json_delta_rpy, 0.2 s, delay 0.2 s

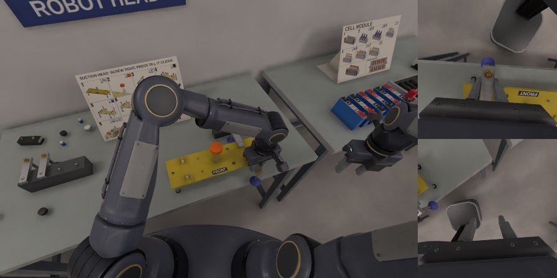R 325 -421 1068, 0 0 -100, -10 -100 0, 50. L 383 -164 968, 0 0 -100, -35 94 0, 25. Base. Head 1 54. Camera 46 0 1594, 59 2 -81, 3 -100 0

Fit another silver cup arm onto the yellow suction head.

{"left": {"position": {"x": 0.2, "y": 0.0, "z": -4.3}, "grip": 0.00}}
